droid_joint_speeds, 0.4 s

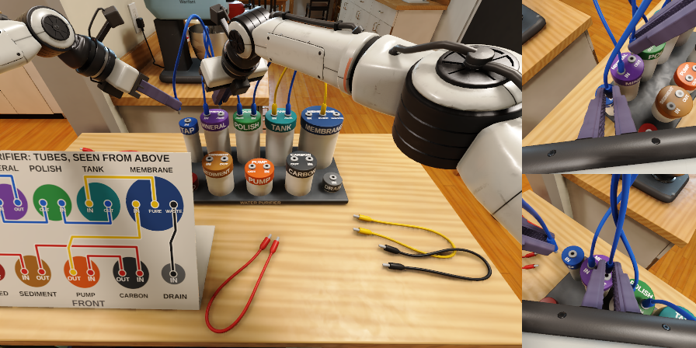R joints 100 -10 -104 33 98 -45 15, 745 106 225, 61 36 -71, 50 -86 0, 13. L joints 99 41 -96 62 114 -52 -28, 717 221 224, 52 -46 -72, -68 -73 -3, 12. Torso joints 374. Base. Head 0 43. Camera 153 0 508, 73 0 -68, 0 -100 0

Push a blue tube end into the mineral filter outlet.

[-0.01, -0.02, 0.00, -0.04, 0.00, -0.01, -0.01, 1.00, -0.14, -0.15, 0.03, -0.22, -0.03, 0.16, -0.01, 1.00, 0.000, 0.000, 0.000, 0.000, 0.00, 0.00]
